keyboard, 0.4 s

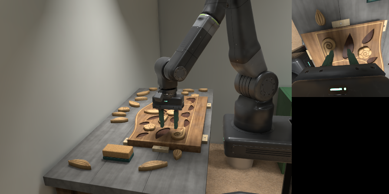R 64 393 815, 0 100 1, -94 0 35, 44. Base. Camera 1259, -2 32 95, 100 7 0

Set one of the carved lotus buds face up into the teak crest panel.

> d14 f3 s89 q3
